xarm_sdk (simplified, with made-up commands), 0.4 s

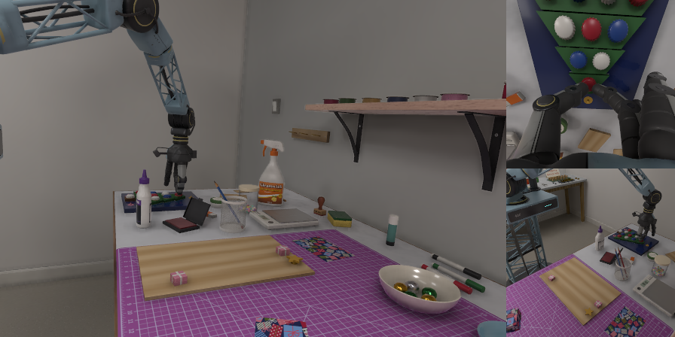R 676 523 58, 0 0 -100, 7 100 0, 5, tips 0 -16 176, 30 105 172, 0 13 178, -30 94 176. Camera 329 -695 344, 48 86 -15, 88 -48 7
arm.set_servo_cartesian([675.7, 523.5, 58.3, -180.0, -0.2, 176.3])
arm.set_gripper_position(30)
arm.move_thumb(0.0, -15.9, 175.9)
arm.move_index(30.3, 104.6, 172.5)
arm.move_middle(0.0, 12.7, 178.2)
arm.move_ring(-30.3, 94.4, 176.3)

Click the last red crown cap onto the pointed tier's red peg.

arm.set_servo_cartesian([675.0, 523.1, 40.2, -179.9, -0.1, 176.3])
arm.set_gripper_position(0)
arm.move_thumb(0.0, -4.2, 170.9)
arm.move_index(30.3, 108.5, 169.6)
arm.move_middle(0.0, -5.1, 170.5)
arm.move_ring(-30.3, 94.4, 176.2)
